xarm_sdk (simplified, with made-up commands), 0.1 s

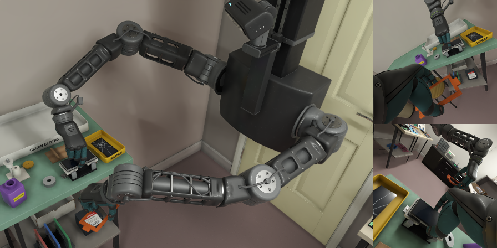R 593 -331 53, 12 -1 -99, 8 100 0, 27, tips 15 18 124, 15 76 125, 6 45 63, -10 42 56. L 669 -85 77, 0 0 -100, -31 95 0, 54, tips 14 -11 124, 24 -80 126, 7 -80 126, -10 -43 56. Base. Camera 1001 468 907, -61 -50 -62, -69 72 9
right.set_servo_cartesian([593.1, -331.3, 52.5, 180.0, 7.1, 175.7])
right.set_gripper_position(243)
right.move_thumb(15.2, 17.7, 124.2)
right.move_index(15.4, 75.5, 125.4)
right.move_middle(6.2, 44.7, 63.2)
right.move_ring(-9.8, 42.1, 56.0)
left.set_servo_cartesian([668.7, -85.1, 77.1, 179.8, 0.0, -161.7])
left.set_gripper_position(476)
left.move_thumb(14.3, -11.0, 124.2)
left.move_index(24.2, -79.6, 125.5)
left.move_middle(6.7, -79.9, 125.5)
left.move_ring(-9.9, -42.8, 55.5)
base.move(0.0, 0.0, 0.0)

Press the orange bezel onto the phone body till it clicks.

right.set_servo_cartesian([593.1, -331.3, 46.5, 180.0, 7.2, 175.7])
right.set_gripper_position(106)
right.move_thumb(16.4, 35.5, 121.0)
right.move_index(17.5, 57.9, 122.2)
right.move_middle(6.3, 44.3, 63.3)
right.move_ring(-9.8, 41.7, 56.2)
left.set_servo_cartesian([668.7, -85.3, 77.2, 179.8, 0.0, -161.7])
left.set_gripper_position(345)
left.move_thumb(15.8, -39.8, 119.2)
left.move_index(23.2, -66.5, 124.1)
left.move_middle(6.3, -65.6, 122.4)
left.move_ring(-9.9, -42.6, 55.6)
base.move(0.0, -0.1, 0.0)
